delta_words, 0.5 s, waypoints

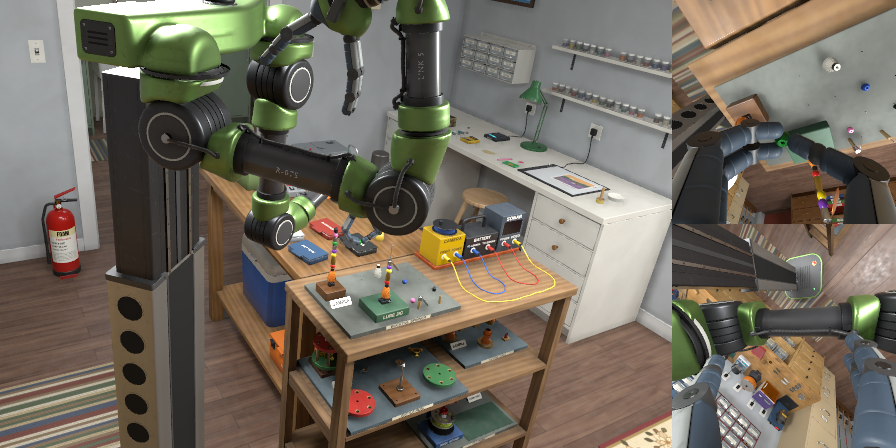R -24 207 925, -36 93 8, 89 37 -26, 126, tips 0 -75 145, 12 74 147, -12 74 147. L 141 856 1644, -1 99 -16, 100 1 4, 4, tips 0 12 129, 12 -9 130, -12 -8 131. Base. Camera 1884, 4 44 90, 100 -8 0

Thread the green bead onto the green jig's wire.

R away 1 tipaway 0t500500500 L right 59 up 72 near 89 tipaway 1 cw 9 tipright 1 close 4t500498499i500502499m500502499 B500500500
